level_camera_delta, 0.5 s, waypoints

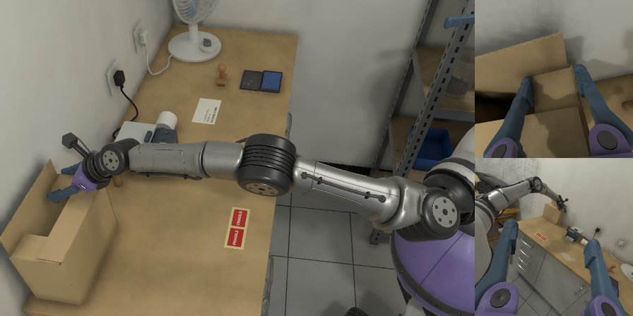R 537 537 912, -91 7 -42, -42 -4 91, 100. L -401 786 662, -80 59 13, 16 0 99, 59. Camera 965, 1 72 69, 100 -1 0

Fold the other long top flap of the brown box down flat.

R500500500 L517500496500500500513
